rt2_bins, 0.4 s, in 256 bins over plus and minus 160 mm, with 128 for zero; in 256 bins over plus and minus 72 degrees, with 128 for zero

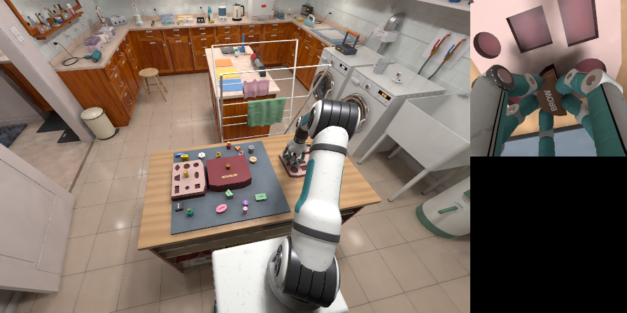R 606 -275 53, -1 2 -100, -36 93 2, 30, tips 0 -24 146, 22 -4 145, 15 15 145, -16 17 146, -17 -7 145. Base. Camera 20 170 839, 64 -12 -76, -19 -98 0

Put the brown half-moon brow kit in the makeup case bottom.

0 128 128 126 128 128 128 231 128 128 128 128 128 128 128 128 128 128 128 128 128 129 127 128 128 128
